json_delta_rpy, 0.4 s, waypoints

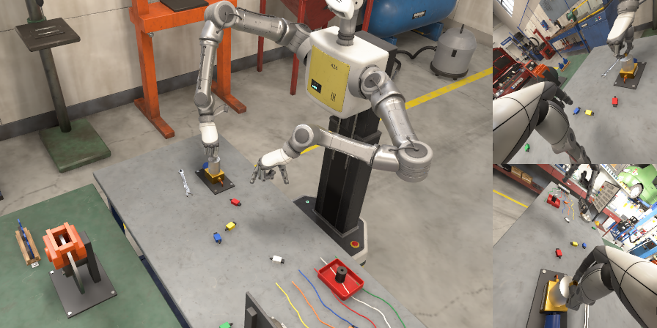R 605 -108 125, 0 0 -100, 40 91 0, 0, tips 18 40 122, 19 63 124, 7 49 68, -12 47 60. L 573 224 227, 0 0 -100, -86 50 0, 73, tips 9 10 133, 16 -112 134, 7 -47 80, -11 -44 71. Base. Camera 1363 1169 1299, -46 -63 -63, -82 57 3

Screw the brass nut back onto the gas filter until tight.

{"right": {"position": {"x": -0.2, "y": 0.4, "z": -2.7}, "thumb": {"thumb_x": 1.0, "thumb_y": 29.0, "thumb_z": -15.9}, "index": {"index_x": 6.1, "index_y": -26.3, "index_z": -16.4}, "middle": {"middle_x": 0.0, "middle_y": -0.8, "middle_z": 0.6}, "ring": {"ring_x": 0.0, "ring_y": 0.1, "ring_z": 0.0}}, "left": {"position": {"x": -0.3, "y": 0.3, "z": 0.2}, "grip": 0.57, "thumb": {"thumb_x": 1.1, "thumb_y": -9.8, "thumb_z": 1.2}, "index": {"index_x": 0.0, "index_y": 12.5, "index_z": 1.4}, "middle": {"middle_x": 0.3, "middle_y": 0.4, "middle_z": 0.1}, "ring": {"ring_x": 0.0, "ring_y": -0.1, "ring_z": -0.5}}}
